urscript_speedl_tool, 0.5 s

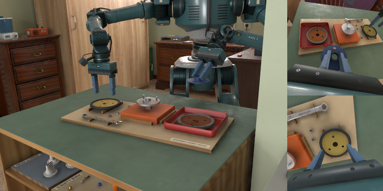R -169 314 1092, 1 100 0, -86 1 52, 73. L 202 259 1069, -56 70 -44, -61 0 79, 27. Base. Camera 396, -1 30 96, 100 4 0

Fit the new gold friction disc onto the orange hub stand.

speedl(in_tool([0.000, 0.001, 0.019, 0.00, 0.00, -0.01]), a=5) # right
rq_move(86) # right
speedl(in_tool([0.000, 0.000, 0.000, 0.00, 0.00, 0.00]), a=5) # left
rq_move(254) # left
set_base([0.000, 0.000, 0.000])
